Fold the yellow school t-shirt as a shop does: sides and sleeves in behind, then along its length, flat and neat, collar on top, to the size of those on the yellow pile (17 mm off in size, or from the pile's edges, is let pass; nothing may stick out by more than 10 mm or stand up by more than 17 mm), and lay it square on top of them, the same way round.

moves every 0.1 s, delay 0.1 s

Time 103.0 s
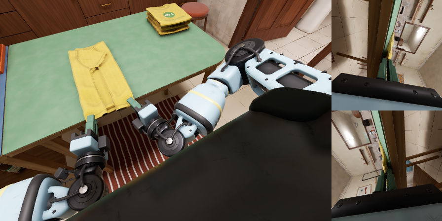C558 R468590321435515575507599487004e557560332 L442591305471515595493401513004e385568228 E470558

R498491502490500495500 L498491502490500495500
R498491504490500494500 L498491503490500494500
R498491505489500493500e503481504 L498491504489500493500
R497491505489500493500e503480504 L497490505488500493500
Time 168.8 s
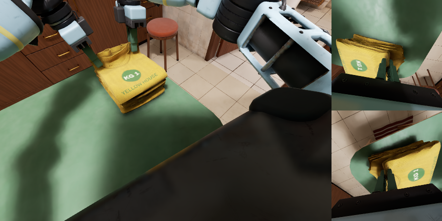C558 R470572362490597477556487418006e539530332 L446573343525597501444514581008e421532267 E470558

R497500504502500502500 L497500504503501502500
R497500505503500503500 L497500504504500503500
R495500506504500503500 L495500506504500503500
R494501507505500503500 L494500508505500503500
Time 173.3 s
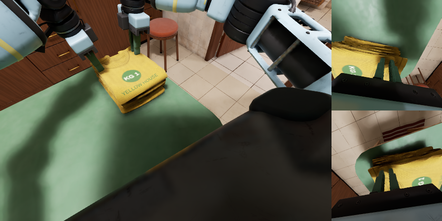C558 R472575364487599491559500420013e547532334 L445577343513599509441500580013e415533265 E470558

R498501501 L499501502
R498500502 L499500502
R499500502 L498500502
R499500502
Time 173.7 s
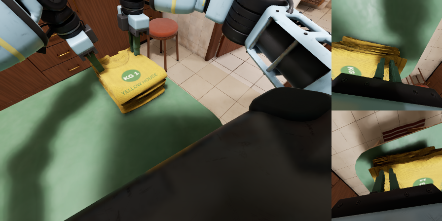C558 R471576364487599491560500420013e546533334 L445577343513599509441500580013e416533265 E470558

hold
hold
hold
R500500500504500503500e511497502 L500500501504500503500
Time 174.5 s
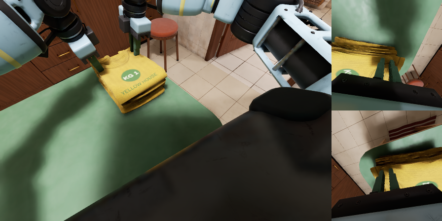C558 R470576365479598502559514420013e553533335 L444577344504598521441486580013e411533263 E470558

R498500503 L498500503503500502500
R498500502501500501500
hold
hold
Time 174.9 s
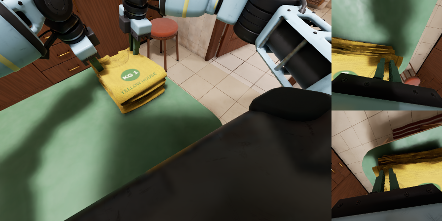C558 R470576366477597504559517421013e553533335 L444577345503597523441483579013e410533262 E470558

hold
R500497501 L499497501
R500494501499501500515 L498494501499499500515
R499494502496504497500 L496493502496497497500
R498496503492507494516 L494495502492495493508
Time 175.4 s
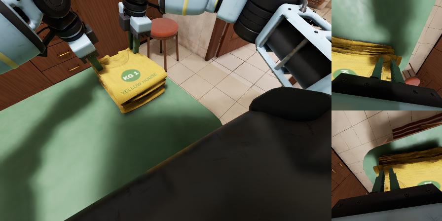C558 R470574367479598502557514419028e551532335 L443575345504598520440486578028e412532263 E470558

R497498503489508493500 L494499502490495492500
R497501503490507494500 L497501502491496493500
R499501502495504496500 L500501502495497496500
R500500500
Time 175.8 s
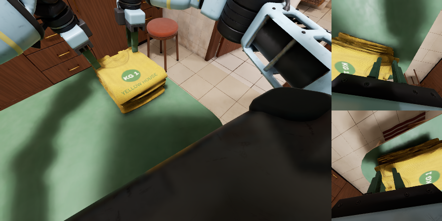C558 R469574368487599491549498413030e541531333 L441575346513599509434502575030e419532266 E470558

R500500500500500500500
R500500500
hold
R500501500 L500502500
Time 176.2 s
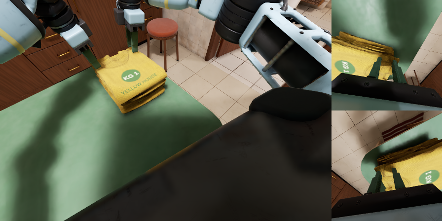C558 R469574368487599491549498413030e541531333 L441575346513599509434502575030e419532266 E470558

R500504500 L500505500
R500507500 L500507500
R500508500 L500508500
R501506500500500500495 L500506500500500499496
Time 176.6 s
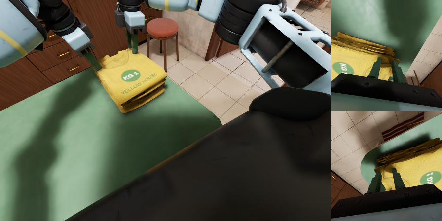C558 R469576368487599491549498413030e541532333 L441578346512599509434502575030e419533266 E470558

R501503499 L500503499
R500501499500500500496 L501501499500500500495
R500500499 L501500499
R501500499500500500496 L501500499500500500495
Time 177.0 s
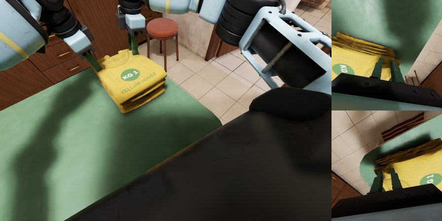C558 R469577367487599491549498413021e542533333 L441578346513599509434502575022e418534266 E470558

R501500498
L501501499
hold
hold
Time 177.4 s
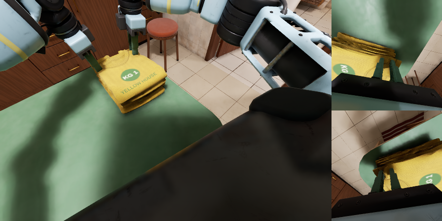C558 R469577367487599491549498413017e543533333 L442578345513599509434502575017e417534266 E470558

L500500500
hold
R500500500500500500495 L500500500500500500495
R500500499 L500500499
R501500499500500500496 L501500499500500500496
R501501499 L501501499
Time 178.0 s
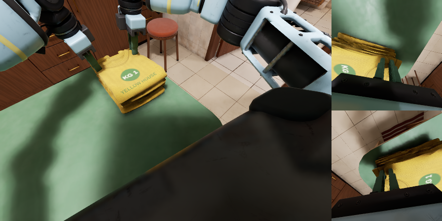C558 R469577366487599491549498413007e543533333 L442578345513599509434502575009e417534266 E470558

R501501499
hold
hold
R500500500500500500497 L500500500500500500497
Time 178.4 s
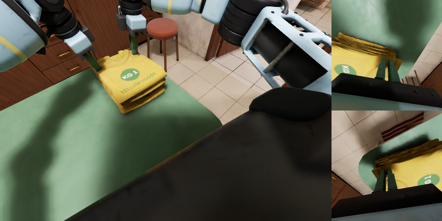C558 R470577366487599491549498413007e543533333 L442578345513599509434502575009e417534265 E470558

hold
L500501500500500500497
L500501500
hold
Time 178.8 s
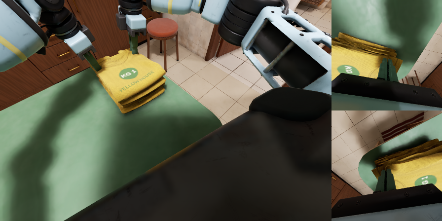C558 R470577366487599491549498413003e543533333 L442578345513599509434502575003e417534265 E470558

R500499501 L499498500
R500496501 L499496501
R499495501502500501500 L499495502501500502504
R498496502503500502500 L499496502503500503500
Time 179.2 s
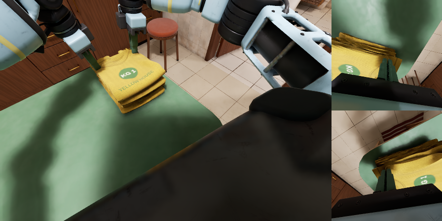C558 R470576366487599492549500413003e544532333 L442577345512599510434501575003e417533266 E470558

R498496503504500502500 L498496503504500503500e495493498
R497497504504500502500e503495500 L496497504503500503500e497494498
L497498502502500502500
R499500501
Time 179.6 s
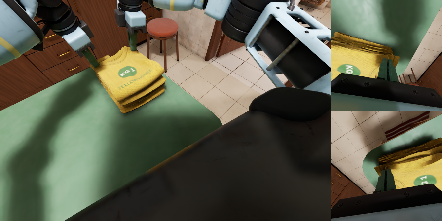C558 R469574368484599497549505413003e545531334 L441575346508599514434495575003e416531265 E470558

R499500500
hold
L500500501
R499499501 L500499501
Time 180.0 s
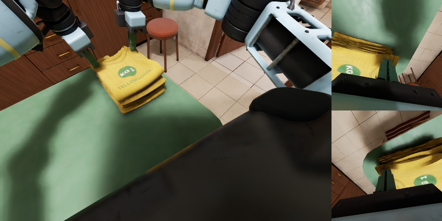C558 R469574368484599496549505413003e545531334 L441576346508599514434495575003e416531265 E470558

R499497502 L499497502
R498496503501500501500 L498497502
R498497503 L497497503501500501500
R498498504501500500500 L497497504
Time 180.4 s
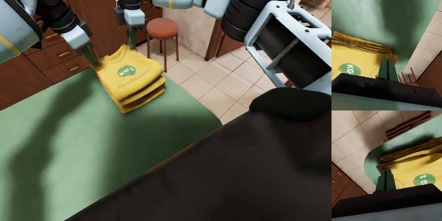C558 R468573369483599497549506413003e544530333 L440574347508599515434494575003e416531265 E470558

R497498504501500500500 L497498504
hold
hold
hold
hold
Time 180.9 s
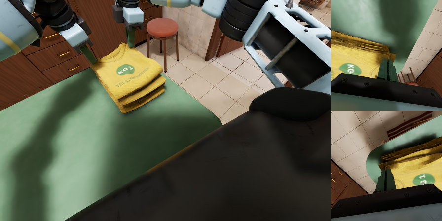C558 R467572370483599498549507413003e543530333 L439574348507599515434494575003e417530266 E470558

R500502500 L500502500
R500504501 L500504500
R499505501 L499505501
R499505500500500500509 L499505501501500500510
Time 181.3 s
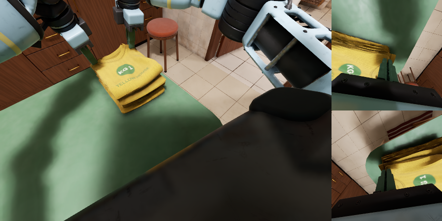C558 R467574370483599498549507413003e543530333 L439575348507599515434493575003e417531266 E470558

R499503500501500501500 L500503501501500501509
R499501501501500501513 L499501501501500501519
R499499502501500501500 L500499502501500501500
R499499503502500501508 L498499502501500501516
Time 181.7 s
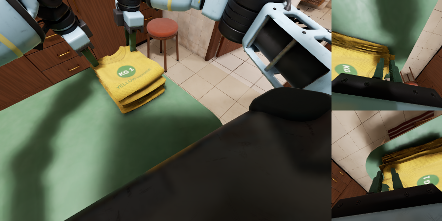C558 R466575370482598499549508413024e543531333 L439576349506598517434491575024e417531265 E470558

R499498502503500501500 L498498502502500502500
R499497502503500501500 L499497501502500502500
L500498501
L499499501501500500500
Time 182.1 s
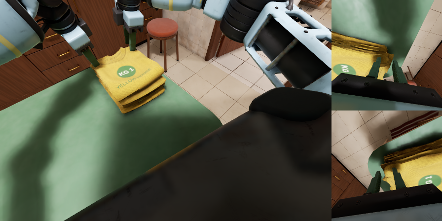C558 R466574371481598503549512413032e544531333 L438575350504598519434488574032e417531265 E470558

L500500500
hold
hold
R500493500500499501503 L500494500501501500503
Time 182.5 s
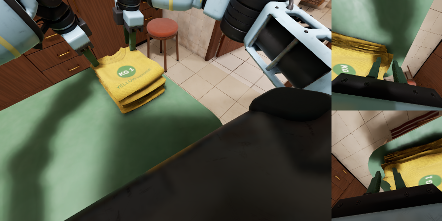C558 R466574371481598503549512413032e544531333 L438575350504598520434488574032e416531265 E470558

R500487499501498503506 L500488499502502500506
R502484497502497504500 L502484497503502501500
R504485495503496504503 L505483495505502502510
R507485492503496505500 L509482492506503502500
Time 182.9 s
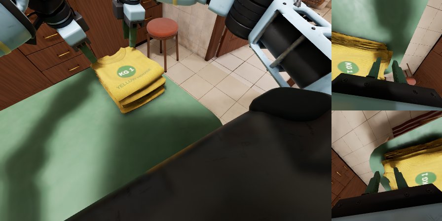C558 R467567370476597505552517416041e549529334 L440569348503597525437483576032e413529263 E470558

R509486488504496505500 L512484488507503503511
R511488485505495505500e528496502 L514487486506502503500e485491490
R512490484505496504500e528497501 L514490485505502503500
R513492484504497504500e527497500 L514492485505501503500
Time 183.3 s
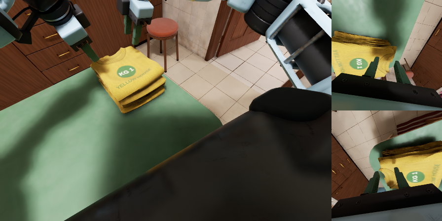C558 R471562364468594510555527421041e561527335 L445562342500594534441473576043e406525259 E470558

R512494484503497504503e523500500 L513495486504501503500
R511496486503497503500e520501499 L512496488503501503500
R510498488503498502500 L510499490502500502500
R505497493 L506498495501500501500
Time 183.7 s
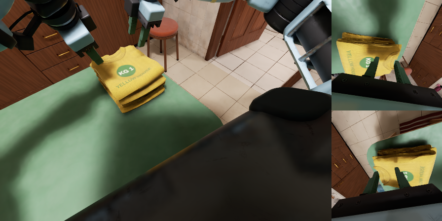C558 R476559358463592514557535425044e570527334 L450560337496592539442466574043e404523257 E470558

hold
L500500500
hold
hold
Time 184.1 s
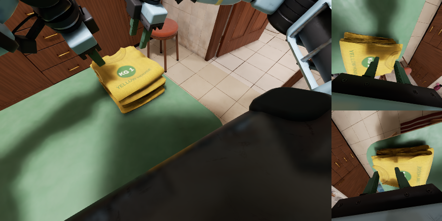C558 R477560357463592514557534425044e571528334 L451561336496592539443466575043e404524257 E470558

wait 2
B499500500
B490500500
B476500500
R502498497 B461500500
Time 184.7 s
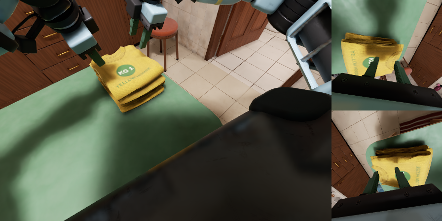C558 R477560357463592514557534425044e571527333 L451561336496592538443467575043e405523256 E470558

B452500501
B452500501
B460500500
B474500500
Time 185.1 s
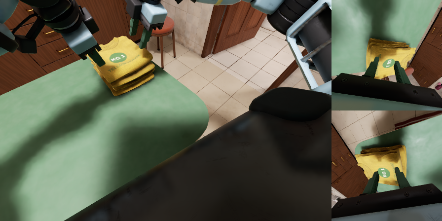C557 R477559357463592514557535425044e570528335 L451560337496592539443466575043e403524258 E470558

B490500500
hold
hold
hold
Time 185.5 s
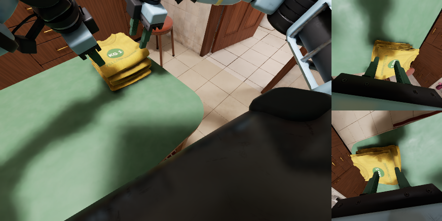C558 R477560357463592514557534425044e571528334 L451561336496592539443466575043e404523256 E470558

hold
hold
hold
hold
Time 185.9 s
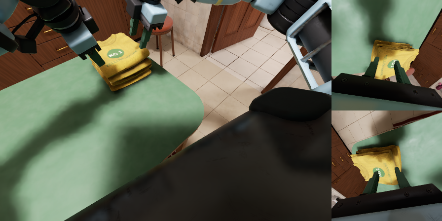C558 R477560357463592514557534425044e571528334 L451561336496592539443466575043e404523257 E470558

R503502500503500502500 L503502500503500503500
R505503500506500504500 L506503500505499505500
R507504500508500505500 L508504500507499506500
R508505500510500506500 L508506500509499508500
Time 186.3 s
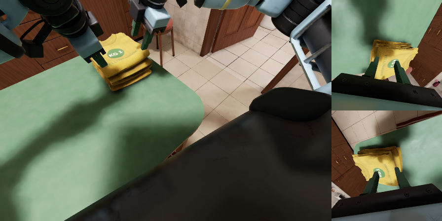C558 R479561357459589521555543428044e576529334 L453562336490589545444458571043e404523257 E470558

R508507500511500508500 L507507500510499509500
R508508500511500508500 L508507500510499510500
R507508501512500508500 L507508500511499511500
R506508501513500509500 L505509500512499511500
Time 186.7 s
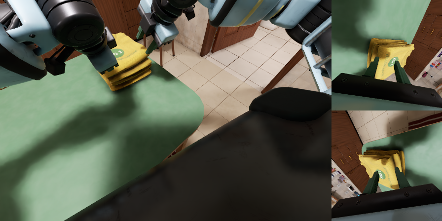C558 R482564357449578536549561438044e586534331 L456565336477578558451439562043e406523259 E470558

R505508500513500510500 L504509500512499510500
R504509500513500510500 L503509499512499510500
R503509500512500510500 L502509499512500510500
R502509500511500509500 L502509500511500509500e508500504
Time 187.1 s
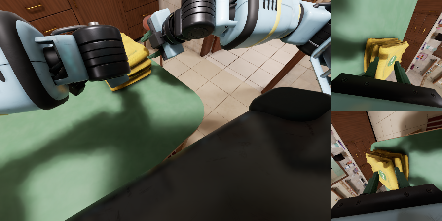C558 R484568357438561550538579451044e595540328 L458569336466561571462421549043e409525261 E470558

R502509500510500508500 L501509500510500508500
R500509501510500508500 L501508501510500508500
R496508503509500507500e503511497 L498509505508500507500
R493508506506499505500 L495509508506500506500
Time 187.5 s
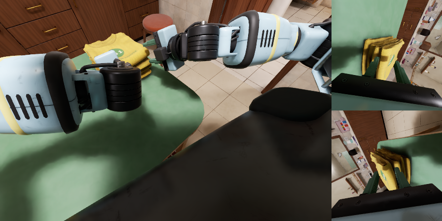C558 R484572358432545558528589464044e598546326 L458573337459545579471411536043e412527263 E470558

R494505505503499503500 L496505506504500503500
hold
hold
hold
